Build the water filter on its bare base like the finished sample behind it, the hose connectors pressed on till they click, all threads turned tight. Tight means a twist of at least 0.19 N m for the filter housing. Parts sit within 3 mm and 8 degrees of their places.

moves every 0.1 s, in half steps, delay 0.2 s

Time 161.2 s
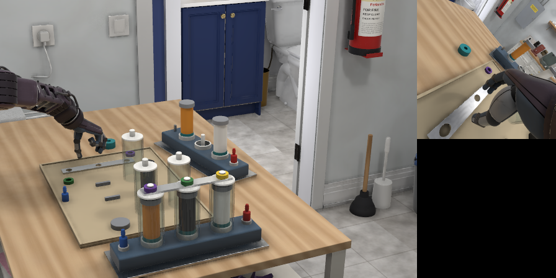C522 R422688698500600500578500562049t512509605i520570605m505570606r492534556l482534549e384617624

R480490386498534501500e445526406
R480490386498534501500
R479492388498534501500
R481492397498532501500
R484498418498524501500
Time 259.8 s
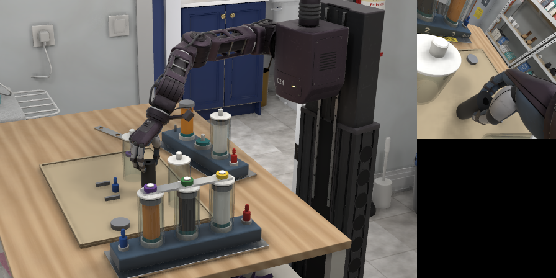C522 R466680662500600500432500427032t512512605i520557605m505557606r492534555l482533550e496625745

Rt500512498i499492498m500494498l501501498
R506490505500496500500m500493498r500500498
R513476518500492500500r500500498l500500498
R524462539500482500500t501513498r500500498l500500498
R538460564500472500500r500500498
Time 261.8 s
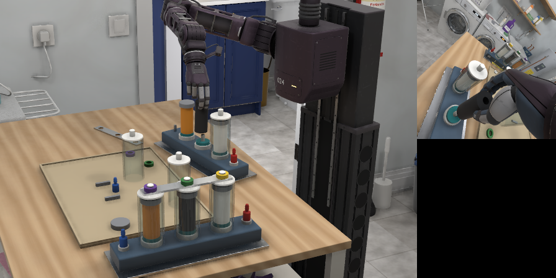C522 R502659720499600499519499402030t512514604i520556605m505556605r491536547l482535542e480610807

hold
R502500499
hold
R502502499500500497500
R500506497502500496500
R500510497
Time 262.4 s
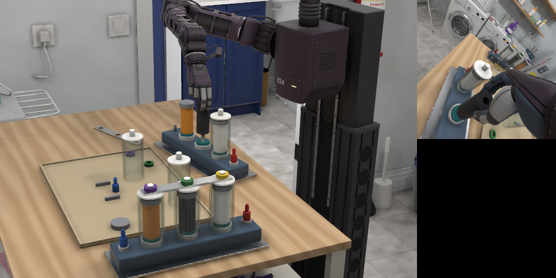C522 R503660721500600499521499402030t512514604i520556605m505556605r491536547l482535542e480611808

R502510499
R502512499
R503512500
R503512500
R504510499
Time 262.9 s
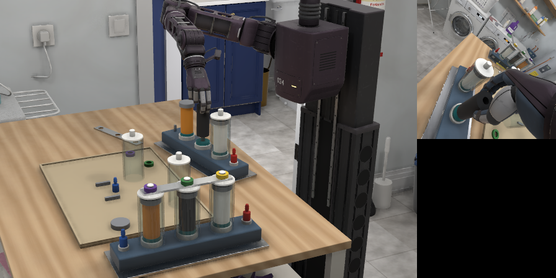C522 R502662721502600500521500402030t512514604i520556605m505556605r491536547l482535542e480612808

R503512498
R503512498500500500500
R502512499
R503510500
R503506500
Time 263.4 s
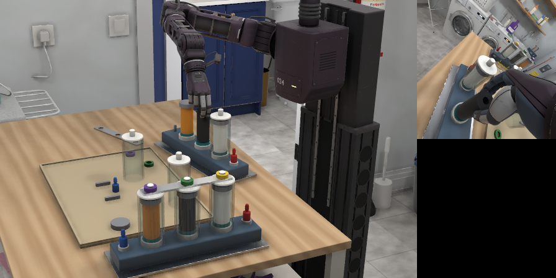C522 R502665721502600500521500402030t512514604i520556605m505556605r491536547l482535542e479614808

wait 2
Rt501512498i499493498m500494498
R502498499t500504500i500498500m500498500
Rt500499500i500501500m500501500
R502492499t500497500i500503500m500503500
R498474501500502500500t500495500i500505500m500505500
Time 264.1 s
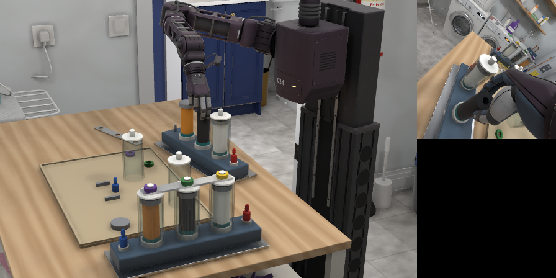C522 R502666721502600500521499402031t512513605i521557606m505557605r491536547l482535542e479615808

R489456506500506500500t500484499i500521499m500520499r500500503l500499503e508476517
R460450520500516500500i500522500m500521500r500499503l500499502e512478536
R429456535500528500500t501491500i499516500r500500504l501498505e515488554
R406468545500536500500r500500503l500499502e517500562
R405480546501536502500r500500503l501498503
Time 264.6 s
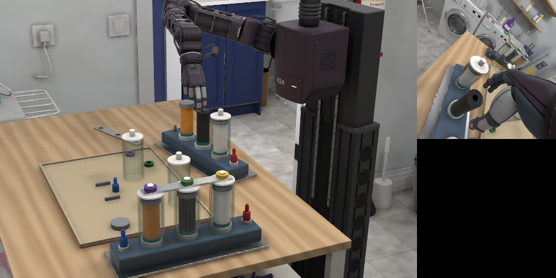C522 R497658724502600499514499401066t512498604i521578606m505576605r491535550l481534545e480611811

R420492537501530502500t500501500l501499502
R443500527501522502500r500500502l501499502
R471502514501514502500
Rr500500501l500500501
Rr500500501
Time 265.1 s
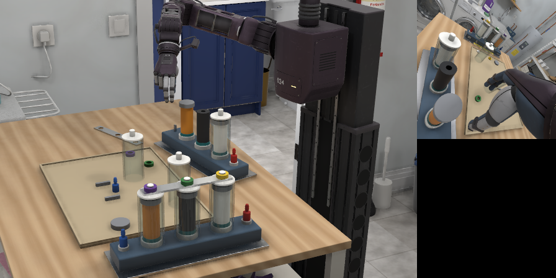C522 R478655733502600499489500401069t513499604i520580606m505580605r491535554l482532549e484613822

hold
Rr500499501l500501501
B501504504
B504516514
B507532528
B510544538
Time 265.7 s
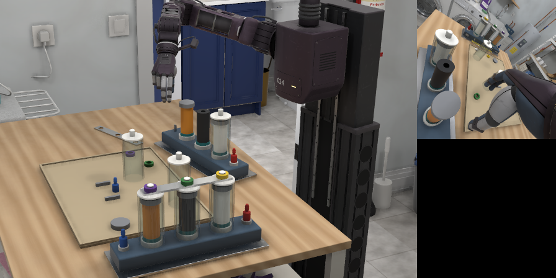C522 R478655733501600499488500401069t513499604i520580606m505580605r491534555l482533550e484613822

B511548541
R502500496500500500500 B510543537
B507531527
B503514513
B504511510
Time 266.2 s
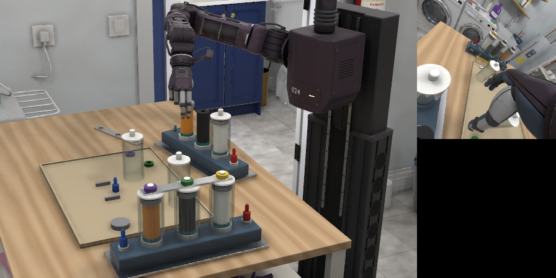C522 R492656698501600500501500400069t513499604i520580606m505580605r491534555l482533550e487613789

B508521520
B514536533
B517545541
B518545541
B515537534
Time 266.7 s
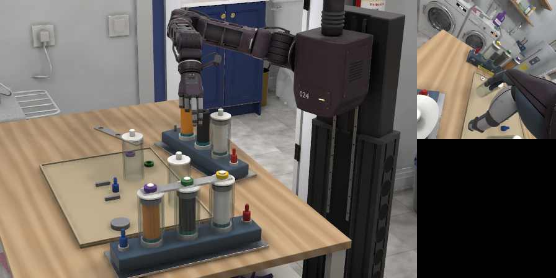C522 R500655682502600499508499400069t513498604i520580606m505580605r491534555l482533550e489613769

B508521520
B504510510
B508513513
B516527526
B522539538
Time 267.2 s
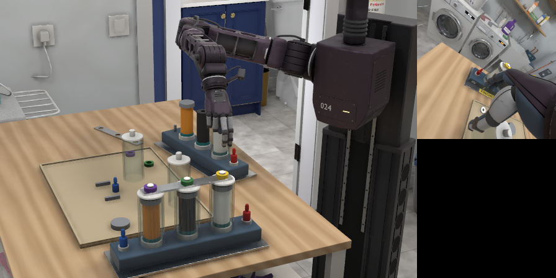C522 R516655654501600500518500402069t513498604i520580606m505580605r491534555l482533550e494613742

B525544542
B522539537
B516528527
B507512512
hold
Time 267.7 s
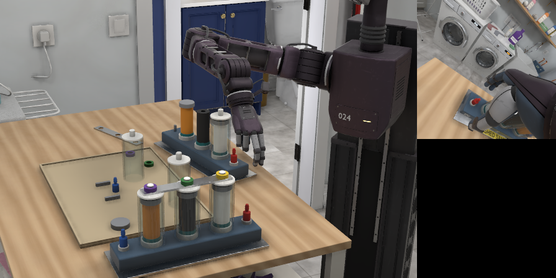C522 R534656622501600501530500405069t513498604i520580606m505580605r491534555l482533550e501613708

hold
hold
hold
hold
hold
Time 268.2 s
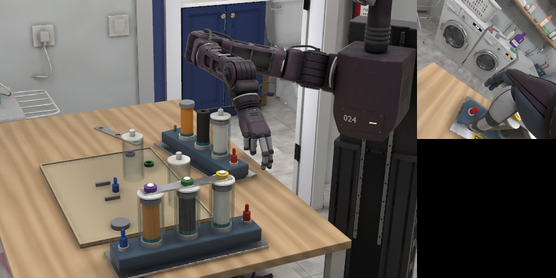C522 R535655620502600500532499405069t513498604i520580606m505580605r491534555l482533550e503613703

hold
R488480501500504500500
R470462500500512500500
R437456499500522500500
R410466500500532500500
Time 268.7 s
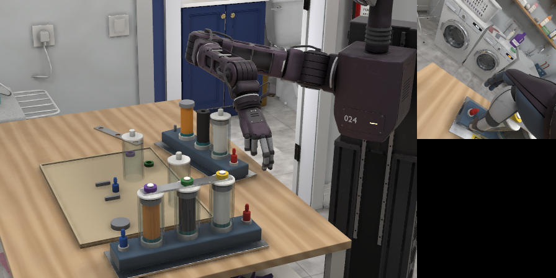C522 R535655619501600500531500405069t513498604i520580606m505580605r491534555l482533550e503613703

R387478499501540502500
R382490498501542502500
R378498496500542503500e500500513
R376500497500544503500
R377502499500544503500
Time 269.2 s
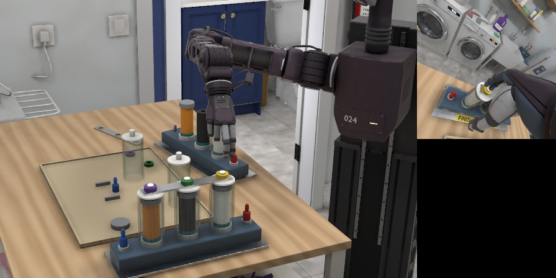C522 R513647619502600500505500400069t513498604i520580606m505580605r491534555l482533550e503613707

R380510499501544502500
R386532497501540502500
R399556498501536502500
R412580498500532503500
R423594497500528503500e498528477
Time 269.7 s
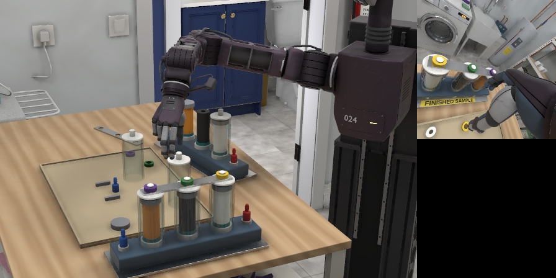C522 R483650618501600500470500405069t513498604i520580606m505580605r491534555l482533550e503614706

R429602498500526503500
R429602498500524503500
R432602498500524503500
R439596498501522502500
R457584499501516502500
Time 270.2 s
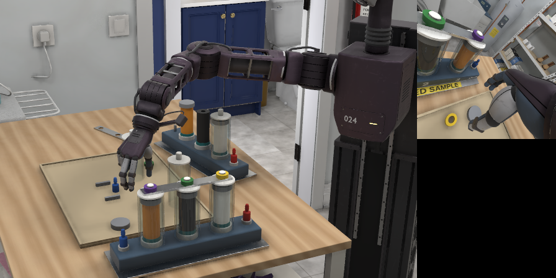C522 R463671618501600500448500414069t513498604i520580606m505580605r491534555l482533550e502621699

R477564499500510503500
R493538500
hold
hold
R504498499
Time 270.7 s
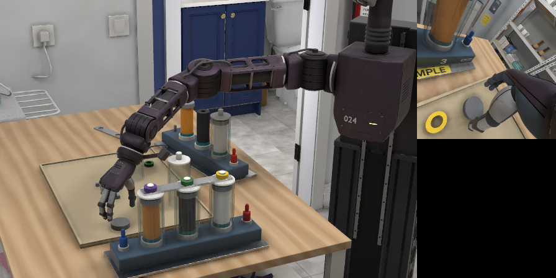C522 R453689618500600500438500421069t513498604i520580606m505580605r491534555l482533550e503630692

hold
hold
hold
R503496500
hold
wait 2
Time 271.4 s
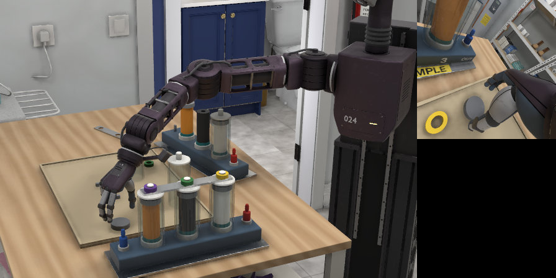C522 R453690618500600500438500421069t513498604i520580606m505580605r491534555l482533550e503631691

R504500502t500505500i500496500m500495500
R504504505i500492500
R502508506t500505500i500497500m500495500
R502508506t500505500i500497500m500495500
R502514503t500502500i500501500m500499500
R504522505t500507501i500498500m500497500r500500499l500500499
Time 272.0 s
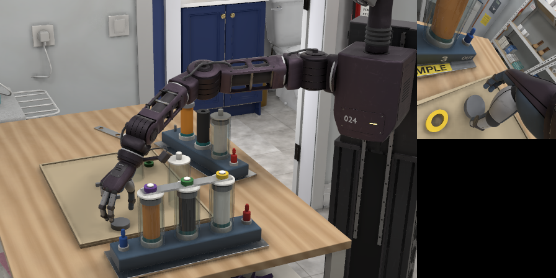C522 R453691619500600500438500421059t513503604i520575606m505575605r491534555l482533550e503631692

R502526503499500498500t500502500i500501500m500499500r501500500l501500500
R502524503t500507500i500498500m500496500r500500499l500500499e502508496
R503520500t500499500m500499500r500500501l500500501
R503512500t500503500m500497500l500499500
Rt500497500m500501500l500500501
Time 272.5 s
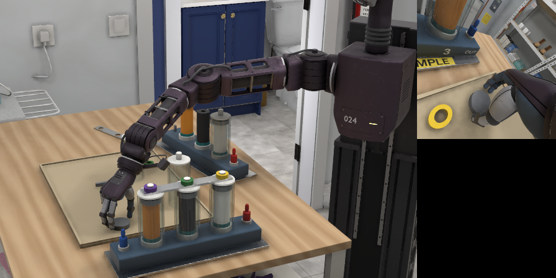C522 R453696619501600500438500421050t513510605i520574606m505571605r492534555l482533550e503633691

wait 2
R503498500t500498500
hold
Rt500504500i500497500m500495500
R503498500501500502500
Rm500495500
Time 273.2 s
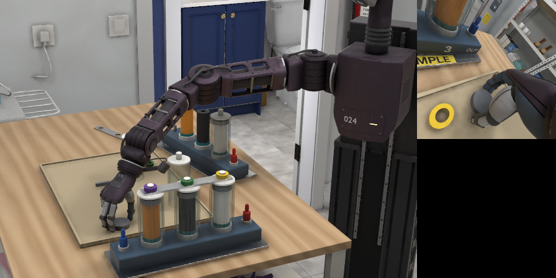C522 R453698619501600500438500421052t513507605i520572606m505572605r492534556l482533551e503634691

Rt500504500i500497500m500495500
Rt500504500i500496500m500495500
Rt500499500m500500499
Ri500495500
Ri500495500m500501500
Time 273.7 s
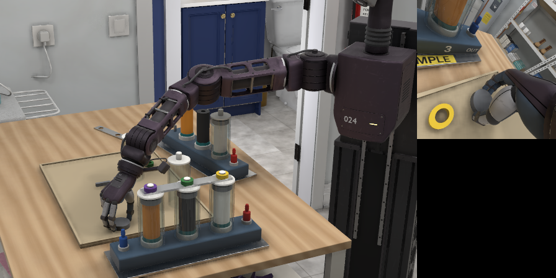C522 R453698619500600500438500421043t513511605i520567606m505566606r492534556l482533551e503634690

Ri500494499
Rt500507499i500498499m500498500r500500499l501500499
Rt501513499i500496499m500495499r500500498l501500498
Rt501519497i499494499m500493498
Rt501515498i499492499r500500497l500500498
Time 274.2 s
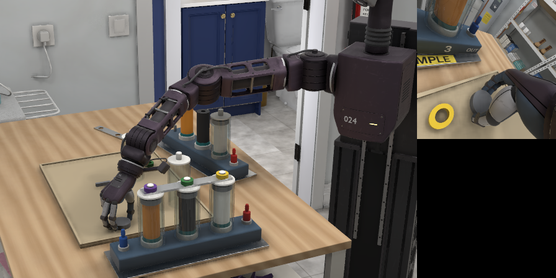C522 R453698619500600500438500421043t513510605i520564605m505566605r492534555l482533550e503634690

Rt501516498i499490499m500492499l500500498
Rt501515498r500500498
Rr500500498l501500498
Rm500493498r500500498
hold
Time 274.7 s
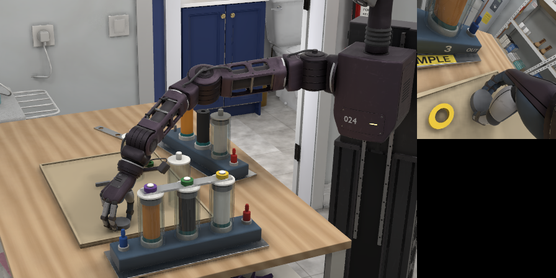C522 R453698619500600500438500421040t513512605i520564606m505565605r492534552l482533547e503634690

Rr500500498l500500498
R511486502500496500500
R524468502498492501500
R547448503495484504500i499491498r500501498l500501499
R572434506494476505500
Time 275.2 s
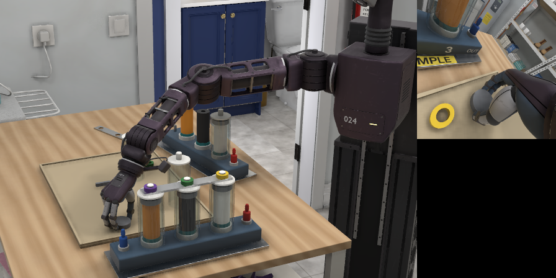C522 R454697619500600500440500420040t513512605i520564606m505564605r492534549l482533545e503633691

R590426508491470504500
R600420508491466504500
R605420507490464503500
R605420507491464502500t502516498r500501499l500501499e502478556
R602420506491464502500e504476549
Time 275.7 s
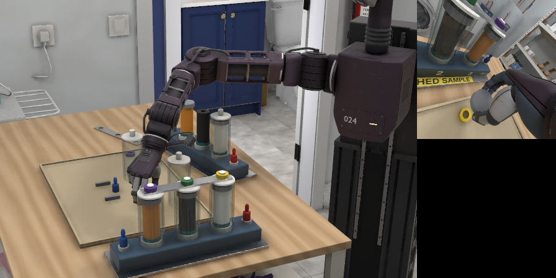C522 R472680620496600493459492409040t513511605i520564605m505564605r492534548l482534544e501626706

R602422506490464503500
R605422507488462501500
R604420505490464500500
R606428506490462500500
R612440507489460498500
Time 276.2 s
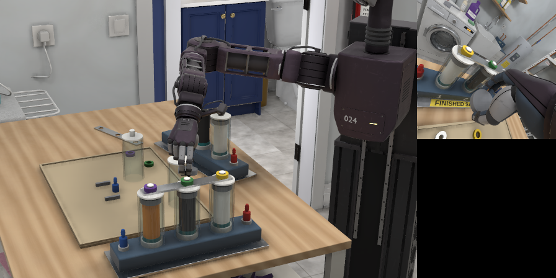C522 R496661621497599483487483402040t513511605i520564605m505564605r492535547l482535543e502621717

R615456507489458498500
R618468507488458497500
R605480504489462496500
R587492503492468496500
R557500503495480496500e500494497
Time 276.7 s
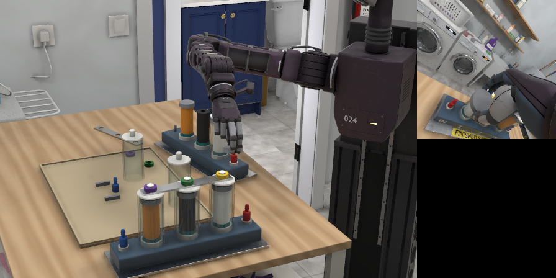C522 R523650623505597474519474405040t513511605i520564605m505564605r492535547l482535543e503620721

R528502501496490498500e502494499
R510500500e501496502
Re500502500
hold
hold
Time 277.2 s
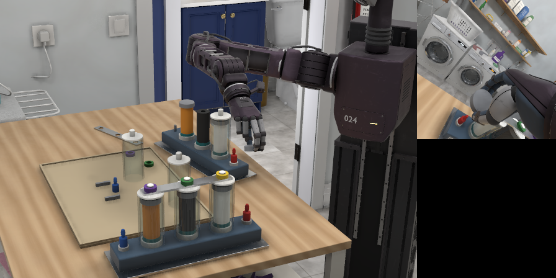C522 R532649623509595471530470409040t513511605i520564605m505564605r492535547l482535543e503619720

hold
B500500495
B500500485
B500500474
B500500463
B500500454
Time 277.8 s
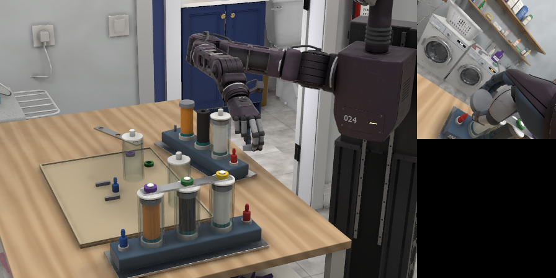C522 R531649625509595471528470409040t513511605i520564605m505564605r492535547l482535543e503619722

B500500445
B499500437
B499500430
B500500425
B500500421
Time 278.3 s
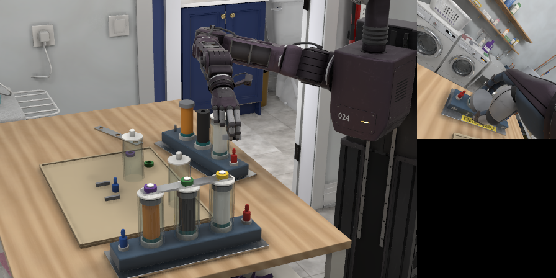C522 R518649642504595470512470405040t513511605i520564605m505564605r492535547l482535543e508619743

Rt500517497r499501500 B500500420
B499499419
B500499417
B500500421
B500500425
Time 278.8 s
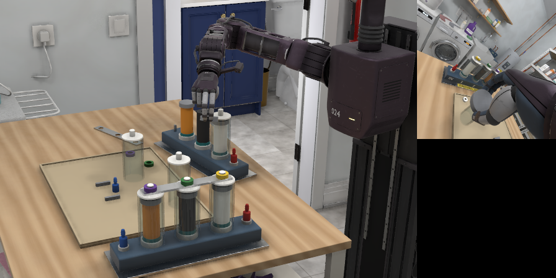C522 R505649675495595470484470406040t513511605i520564605m505564605r491536547l482535543e525619774

B499500430
B499500436
B500500443
B500500453
B500500462
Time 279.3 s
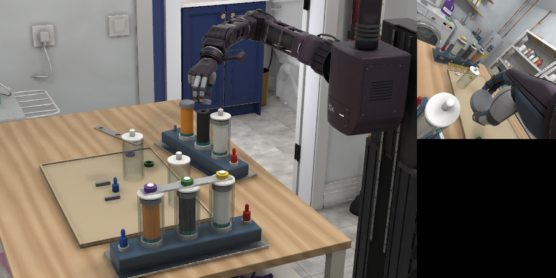C522 R502649707487595473459470414040t512511605i520564605m505564605r491536547l482535543e547619798

Rt502516498 B500500473
B500500483
hold
hold
hold
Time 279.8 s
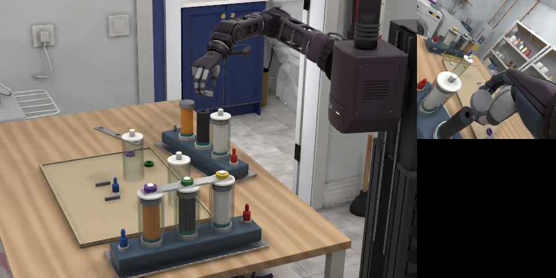C522 R504649723484595475449470420040t513511605i520564605m505564605r491536547l482535543e560619807

hold
hold
R500514500500488500500
R497530502502476499500
R497546502500474500500
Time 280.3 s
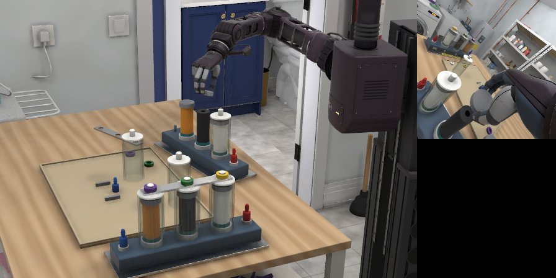C522 R504649723484595475449470420040t513511605i520564605m505564605r491536547l482535543e560619807

R496548501501480502500
R499534498
hold
R503502498500500500500
hold
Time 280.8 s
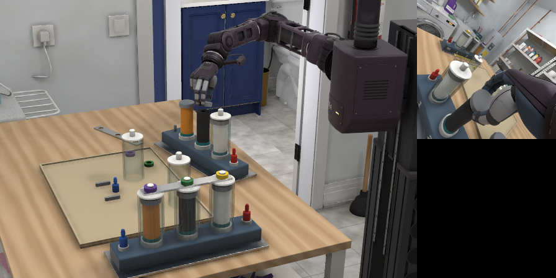C522 R503658724488596473462470412040t513511605i520564605m505564605r491536547l482535543e558623806

hold
R500500497
R500506497
R500510497
R500510497500498500500
R501508494
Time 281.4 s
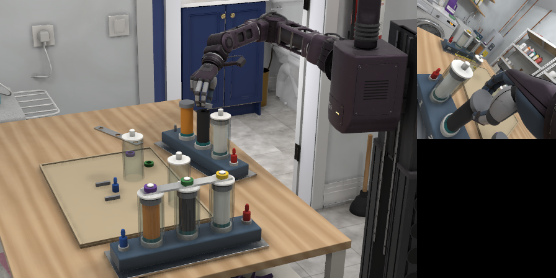C522 R503659724488596473462470412040t513511605i520564605m505564605r491536547l482535543e558623806

R498504491
R498502487503500498500
R497502490509500496500
R498504491515500494500
R498504491521500492500
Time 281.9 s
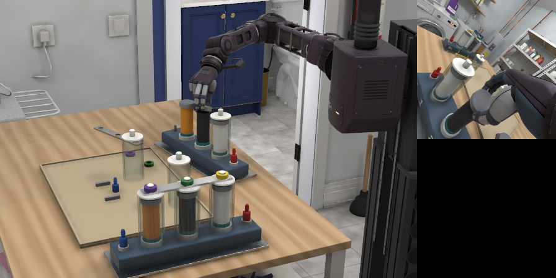C522 R503661722489596473463471412040t513511605i520564605m505564605r491536547l482535543e557623806

R498504491526502491500
R500506493527502490500
R501508494526500491500e474476475
R502506499518500491500e483476480
R503504500514500495500
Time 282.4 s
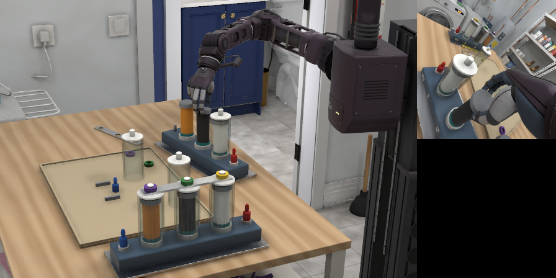C522 R502662721496599490461489409040t513511605i520564605m505564605r491536547l482535543e551619801

hold
hold
hold
R500498497t501510499i499495500m500496499
R500496497t500502500i500499500m500499500
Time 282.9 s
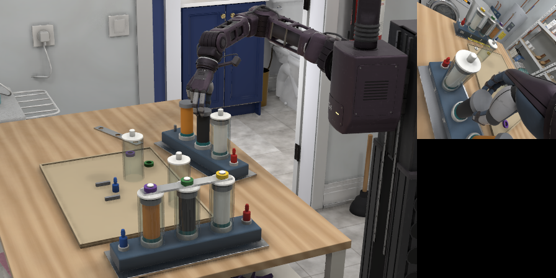C522 R503664722500600500461500408040t513511605i520564605m505564605r491536547l482535543e548616798

Rt500498500i500502500m500502500
R502494496t500496500i500504500m500504500
R502478489t500493500i500509500m500509500r500499501l500499501
R498462474t500482499i500520500m500520500r500500503
R489464441t500485499i500515500r500499503l500498504
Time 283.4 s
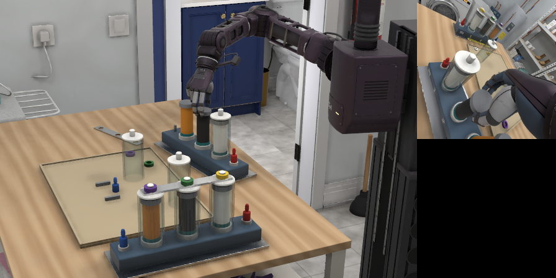C522 R502663722500600500461500408046t513508605i520567606m505567605r491536547l482535543e548616797

R482476409i500511499r500499506
R479492388
R479498381l501499502
R479502381r500500502l501499502e444482402
R479502381e451484397
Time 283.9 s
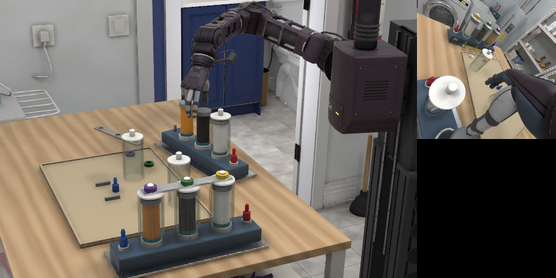C522 R499657704500600501461501408081t513493604i520586605m505586605r491534553l481533547e539610786

R479502381e458490394
R478502379r500500501l500500501e464496387
R478502379e471502387
R480502383498500501500l500501501e478508387
R480510386e485516386
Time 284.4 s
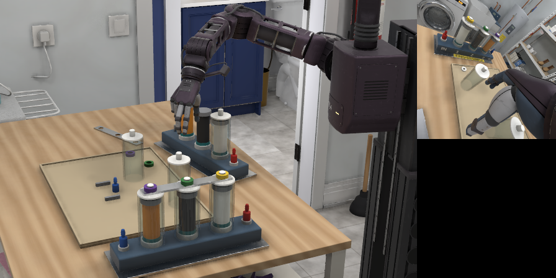C522 R493657675500600501461501408081t513492604i520586605m505586605r491534555l482532549e527608760

R481516394
R485524416
R490528443
R496520471
hold
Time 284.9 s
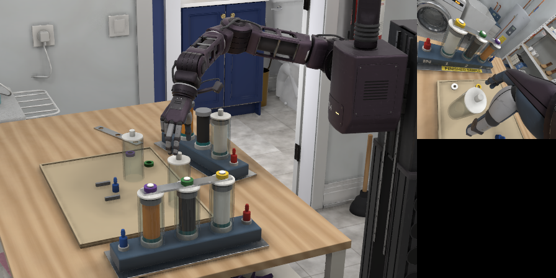C522 R488661651501600500461501408081t513492604i520586605m505586605r491534556l482533550e524612734

hold
hold
hold
R500500500
hold
R500500500
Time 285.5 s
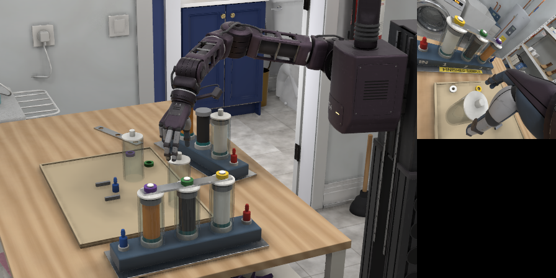C522 R488663648500600500461500408081t513492604i520586605m505586605r491534556l482533550e524614730

hold
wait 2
R504514499t500508501i500495500m500495500
R504528499
R503534500i500496500m500495500
R502530499t499505500i500496500m500495500
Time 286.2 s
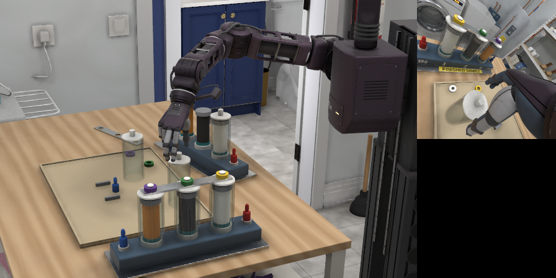C522 R487664648500600500461500408079t513494604i520585605m505585605r491534556l482533550e524614730

R502524499t499504500i500495500m500495500
R503516498t500504500m500495500
Rt500504500i500496500m500495500
Rt500504500i500495500m500495500
R503500500t500504500m500495500
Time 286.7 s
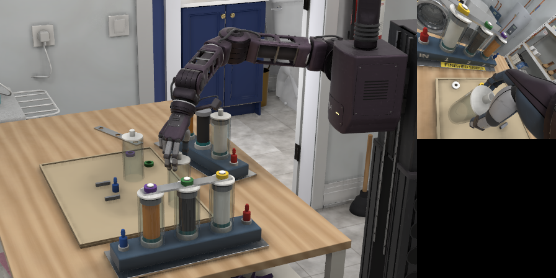C522 R487671649500600500461500408061t512503605i520577605m505577605r491534556l482533550e523618730

Rt500504500i500496500m500495500
R502500499t500499500i500495500m501500500
Rt500505500i500498500m500498500
Rt501514499i499495500m500494499r500500498l501500498
Rt501524497i499491499m500489498
Rt501524497i499490499m500489498r500500497
